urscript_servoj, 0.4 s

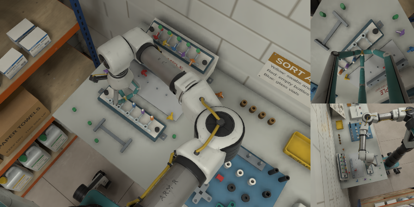R joints 87 15 -102 86 -92 77 -119, 482 65 60, 0 0 -100, 98 18 0, 7, tips 0 -10 198, 9 5 198, -8 5 199. Torso joints 490. Base. Camera 191 -249 1006, 32 20 -92, 54 -84 0
servoj([1.5169, 0.2645, -1.7747, 1.4986, -1.6136, 1.3490, -2.0824])
rq_move(244)
set_thumb([0.000, -0.010, 0.198])
set_index([0.009, 0.005, 0.198])
set_middle([-0.008, 0.005, 0.199])
set_torso([0.490])
set_base([0.000, 0.000, 0.0000])

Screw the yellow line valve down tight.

servoj([1.5164, 0.2622, -1.7789, 1.4958, -1.6123, 1.3437, -1.5193])
rq_move(248)
set_thumb([0.000, 0.004, 0.193])
set_index([-0.010, -0.006, 0.190])
set_middle([0.011, -0.006, 0.191])
set_torso([0.492])
set_base([0.000, 0.000, 0.0001])
